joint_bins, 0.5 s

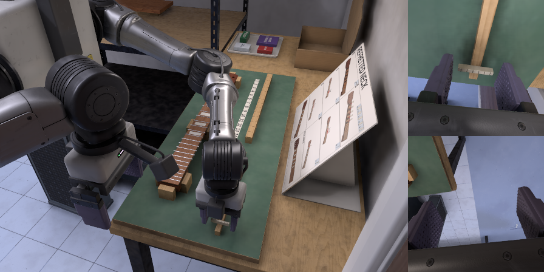R joints 117 68 -101 129 -74 94 -119, 380 -300 274, 0 0 -100, 0 -100 0, 94. L joints 74 -6 -87 70 74 -89 -16, 508 -140 56, 0 0 -100, 100 -3 0, 54. Torso joints 336. Base. Camera 606 -572 638, -23 75 -62, 96 29 -1

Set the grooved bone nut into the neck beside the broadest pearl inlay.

128 128 128 128 128 128 128 255 127 128 128 128 128 128 128 85 128 128 128 128
